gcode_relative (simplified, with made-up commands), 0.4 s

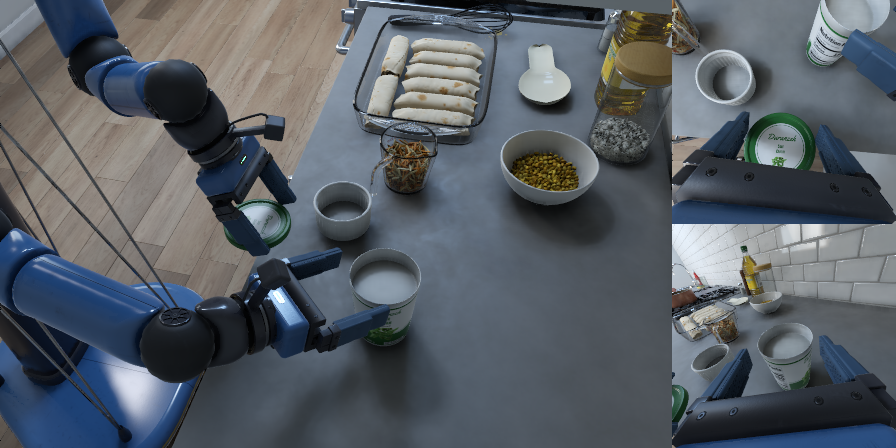R 697 -178 116, 67 70 -25, 72 -69 0, 94. L 553 -72 89, 46 -3 -89, -6 -100 0, 93. Camera 808 -623 724, -19 65 -73, 97 25 -3

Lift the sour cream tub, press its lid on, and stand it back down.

T1 G91 G1 X21.6 Y21.3 Z-56.1 A-0.3 B0.3 C0.0 S94.0
T2 G91 G1 X0.0 Y0.0 Z0.0 A0.0 B0.0 C0.0 S88.2
